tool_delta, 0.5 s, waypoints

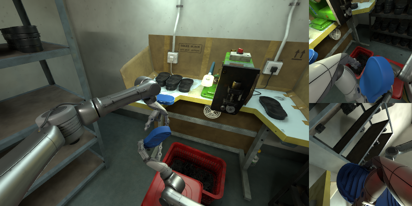R -24 594 522, -11 -37 92, -89 -38 -26, 104, tips 9 -10 132, 26 113 135, 7 109 136, -11 108 132. L 12 491 528, -20 90 -40, -82 -37 -43, 104, tips 9 10 133, 25 -113 135, 7 -112 136, -11 -43 71. Base. Head 0 32. Camera 1279, 0 54 84, 100 0 0

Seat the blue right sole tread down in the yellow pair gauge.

R500500501500499501485t496545501i498481504m500484499r500493501 L514502527500500500500t500501500i500500500m500499500r500500500 B500500500
